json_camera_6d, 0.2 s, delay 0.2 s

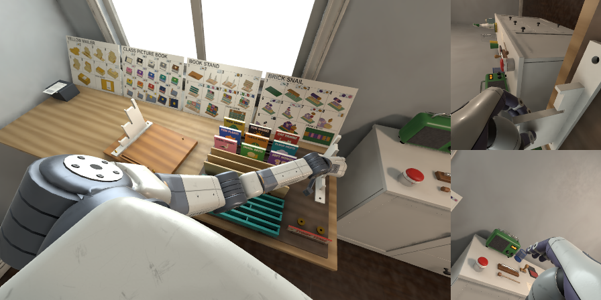R 594 190 323, 32 18 93, 50 -86 0, 96, tips 15 -12 123, 21 106 124, 4 106 125, -13 107 122, -28 104 102. L 437 66 781, 25 -15 96, -94 -27 21, 7, tips 15 -37 124, 24 -59 125, 6 -59 125, -10 -41 57, -22 -41 52. Base. Head 37 52. Camera 750, 0 -61 -79
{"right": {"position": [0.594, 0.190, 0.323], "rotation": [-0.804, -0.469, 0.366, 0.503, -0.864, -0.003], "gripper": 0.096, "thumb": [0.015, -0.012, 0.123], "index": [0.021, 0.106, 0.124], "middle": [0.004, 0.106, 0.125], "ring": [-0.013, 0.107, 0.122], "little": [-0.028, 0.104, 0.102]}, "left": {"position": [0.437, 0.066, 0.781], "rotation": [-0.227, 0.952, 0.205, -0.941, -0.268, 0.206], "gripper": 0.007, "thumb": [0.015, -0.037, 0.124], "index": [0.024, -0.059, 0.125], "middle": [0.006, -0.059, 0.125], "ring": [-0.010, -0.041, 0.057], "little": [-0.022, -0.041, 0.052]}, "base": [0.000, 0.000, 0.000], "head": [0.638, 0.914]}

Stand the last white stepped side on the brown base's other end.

{"right": {"position": [0.594, 0.190, 0.324], "rotation": [-0.804, -0.468, 0.367, 0.502, -0.865, -0.002], "gripper": 0.096, "thumb": [0.015, -0.012, 0.123], "index": [0.021, 0.106, 0.124], "middle": [0.004, 0.106, 0.125], "ring": [-0.013, 0.107, 0.122], "little": [-0.028, 0.104, 0.102]}, "left": {"position": [0.436, 0.049, 0.759], "rotation": [-0.226, 0.952, 0.207, -0.942, -0.268, 0.204], "gripper": 0.000, "thumb": [0.017, -0.058, 0.116], "index": [0.021, -0.049, 0.122], "middle": [0.005, -0.048, 0.120], "ring": [-0.011, -0.043, 0.056], "little": [-0.021, -0.041, 0.052]}, "base": [0.000, 0.000, 0.000], "head": [0.637, 0.914]}
